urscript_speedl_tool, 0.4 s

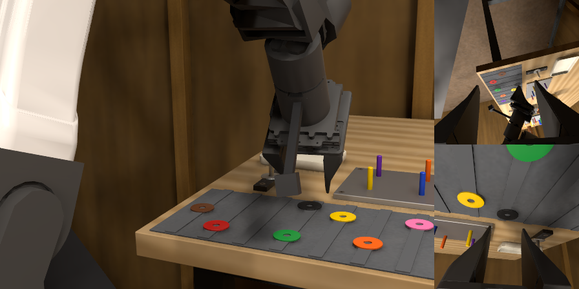R 107 215 661, 22 78 58, -94 1 35, 42. L -225 67 774, 52 84 -14, 48 -16 87, 75. Camera 249, -1 24 97, 100 3 0

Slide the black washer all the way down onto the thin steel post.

speedl(in_tool([0.029, 0.000, 0.026, -0.02, 0.06, 0.02]), a=5) # right
rq_move(114) # right
speedl(in_tool([0.000, 0.000, 0.000, 0.00, 0.00, 0.00]), a=5) # left
rq_move(0) # left
